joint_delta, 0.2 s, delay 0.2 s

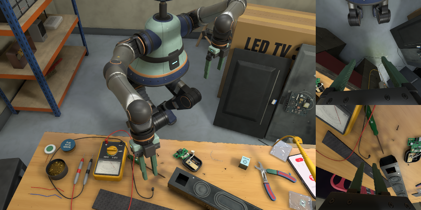R joints 117 44 -115 32 102 -84 -1, 590 -538 822, 32 -13 -94, 24 97 -5, 24. L joints 125 3 -97 72 125 -97 69, 410 -29 854, 0 0 -100, 0 100 0, 80. Torso joints 40. Camera 868 -744 1521, -51 44 -74, 65 76 0

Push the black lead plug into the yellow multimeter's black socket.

R468490476517493554688500
